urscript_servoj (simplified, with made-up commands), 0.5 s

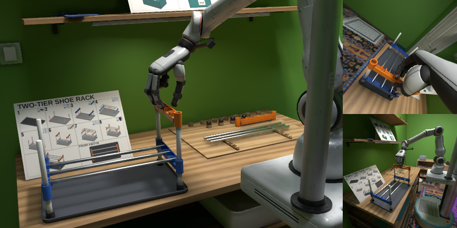R joints -15 7 109 25 68 -112, 503 266 286, 2 3 -100, 6 100 3, 29, tips 21 41 177, 34 92 178, 9 92 178, -14 57 89, -31 56 80. Torso joints 544. Base. Camera -592 727 602, 88 -38 -29, -41 -91 -4
servoj([-0.2686, 0.1154, 1.9031, 0.4398, 1.1836, -1.9520])
rq_move(200)
set_thumb([0.021, 0.041, 0.177])
set_index([0.034, 0.092, 0.178])
set_middle([0.009, 0.092, 0.178])
set_ring([-0.014, 0.057, 0.089])
set_little([-0.031, 0.056, 0.080])
set_torso([0.544])
set_base([0.000, 0.000, 0.0000])

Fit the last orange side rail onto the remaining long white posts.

servoj([-0.0610, 0.1181, 1.8954, 0.4426, 1.1669, -1.9195])
rq_move(189)
set_thumb([0.021, 0.038, 0.177])
set_index([0.034, 0.094, 0.178])
set_middle([0.009, 0.095, 0.178])
set_ring([-0.014, 0.057, 0.093])
set_little([-0.030, 0.056, 0.084])
set_base([0.000, 0.000, 0.0002])
